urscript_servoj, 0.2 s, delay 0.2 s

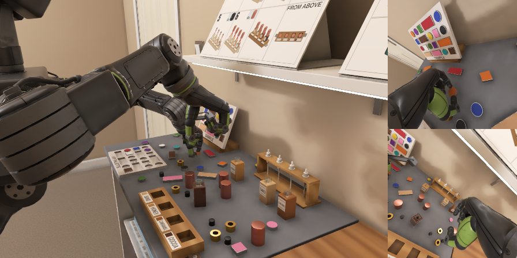R joints 143 78 -122 127 -97 74 -131, 411 -310 212, 0 1 -100, 100 2 0, 18, tips 17 24 106, 17 70 108, 6 43 74, -10 40 66, -21 39 60. L joints 80 8 -89 85 48 -106 117, 526 20 28, 0 -2 -100, -71 -70 1, 11, tips 18 -29 106, 18 -65 107, 6 -44 63, -10 -41 57, -22 -41 52. Torso joints 314. Base. Camera 126 -876 448, 38 87 -31, 91 -42 -4
servoj([2.4874, 1.3636, -2.1227, 2.2205, -1.6975, 1.2959, -2.2936]) # right
rq_move(208) # right
set_thumb([0.017, 0.024, 0.106]) # right
set_index([0.017, 0.070, 0.108]) # right
set_middle([0.006, 0.043, 0.074]) # right
set_ring([-0.010, 0.040, 0.066]) # right
set_little([-0.021, 0.039, 0.060]) # right
servoj([1.3916, 0.1396, -1.5539, 1.4762, 0.8303, -1.8470, 2.0505]) # left
rq_move(226) # left
set_thumb([0.018, -0.029, 0.106]) # left
set_index([0.018, -0.065, 0.107]) # left
set_middle([0.006, -0.044, 0.063]) # left
set_ring([-0.010, -0.041, 0.057]) # left
set_little([-0.022, -0.041, 0.052]) # left
set_torso([0.314])
set_base([0.000, 0.000, 0.0000])

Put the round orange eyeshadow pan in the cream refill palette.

servoj([2.4869, 1.3647, -2.1235, 2.2215, -1.6988, 1.2953, -2.2932]) # right
set_index([0.017, 0.070, 0.107]) # right
set_little([-0.022, 0.040, 0.059]) # right
servoj([1.4772, 0.3958, -1.6533, 1.7812, 0.9629, -1.8069, 2.2445]) # left
rq_move(255) # left
set_thumb([0.018, -0.034, 0.104]) # left
set_index([0.019, -0.059, 0.105]) # left
set_middle([0.006, -0.045, 0.062]) # left
set_ring([-0.010, -0.043, 0.056]) # left
set_little([-0.021, -0.041, 0.052]) # left
set_base([0.000, 0.000, 0.0001])
